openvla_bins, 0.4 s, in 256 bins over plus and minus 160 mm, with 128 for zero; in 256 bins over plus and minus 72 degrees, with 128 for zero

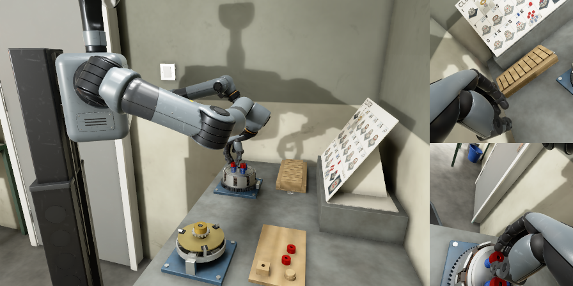R 75 72 1120, 2 96 29, -69 -20 70, 17, tips 17 30 123, 25 63 125, 6 65 124, -13 40 66. L 144 -79 1323, 1 95 31, -96 -8 29, 13, tips 17 -32 124, 25 -62 124, 6 -61 124, -13 -40 66. Base. Camera 524, -1 -95 -30

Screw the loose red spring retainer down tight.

127 128 129 129 205 152 0 129 138 125 127 122 126 128 123 127 128 128 124 128 128 128 128 128 128 34 128 128 128 128 128 128 128 128 128 128 128 128 128 128 128
